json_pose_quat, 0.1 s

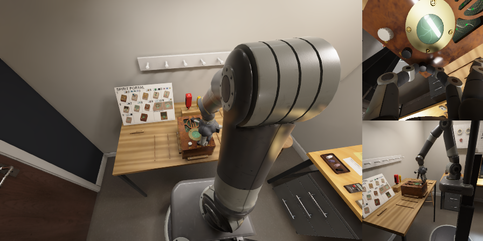R 392 -44 159, -8 -12 -99, 75 -66 2, 13, tips 0 -19 174, 30 121 161, 0 17 176, -30 126 156. Base. Head -5 50. Camera 16 150 823, 63 -6 -77, -9 -100 0
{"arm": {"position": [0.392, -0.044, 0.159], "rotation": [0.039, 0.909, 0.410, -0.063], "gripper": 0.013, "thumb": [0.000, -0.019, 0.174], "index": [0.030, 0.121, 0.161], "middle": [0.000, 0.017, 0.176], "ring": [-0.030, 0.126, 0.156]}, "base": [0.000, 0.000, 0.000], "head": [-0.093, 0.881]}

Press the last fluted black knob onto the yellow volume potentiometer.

{"arm": {"position": [0.392, -0.044, 0.154], "gripper": 0.000, "thumb": [0.000, 0.017, 0.154], "index": [0.030, 0.122, 0.160], "middle": [0.000, -0.035, 0.140], "ring": [-0.030, 0.126, 0.155]}, "head": [-0.094, 0.881]}
